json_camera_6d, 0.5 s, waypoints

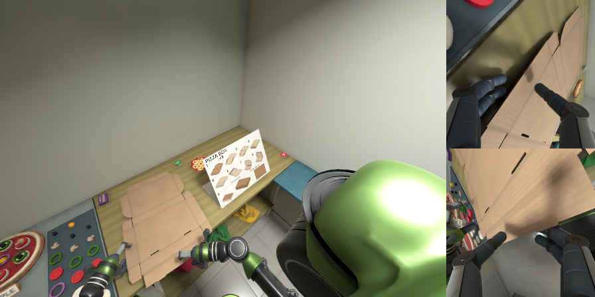R -142 446 661, -63 54 55, 78 43 47, 46, tips 0 -32 145, 12 31 146, -12 31 146. L -412 454 697, -1 16 99, 14 -98 16, 46, tips 0 32 145, 12 -31 146, -12 -31 146. Base. Head -33 41. Camera 1699, 0 -75 -66
{"right": {"position": [-0.142, 0.446, 0.661], "rotation": [-0.017, -0.722, 0.691, 0.775, 0.427, 0.466], "gripper": 0.046, "thumb": [0.000, -0.032, 0.145], "index": [0.012, 0.031, 0.146], "middle": [-0.012, 0.031, 0.146]}, "left": {"position": [-0.412, 0.454, 0.697], "rotation": [-0.990, -0.139, 0.018, 0.140, -0.977, 0.162], "gripper": 0.046, "thumb": [0.000, 0.032, 0.145], "index": [0.012, -0.031, 0.146], "middle": [-0.012, -0.031, 0.146]}, "base": [0.000, 0.000, 0.000], "head": [-0.571, 0.723]}

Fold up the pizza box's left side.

{"right": {"position": [-0.131, 0.491, 0.678], "rotation": [-0.017, -0.723, 0.690, 0.775, 0.427, 0.467], "gripper": 0.046, "thumb": [0.000, -0.033, 0.145], "index": [0.012, 0.031, 0.146], "middle": [-0.012, 0.031, 0.146]}, "left": {"position": [-0.404, 0.450, 0.702], "rotation": [-0.990, -0.139, 0.017, 0.140, -0.977, 0.160], "gripper": 0.046, "thumb": [0.000, 0.032, 0.145], "index": [0.012, -0.032, 0.146], "middle": [-0.012, -0.030, 0.146]}, "base": [0.000, 0.000, 0.000], "head": [-0.571, 0.723]}
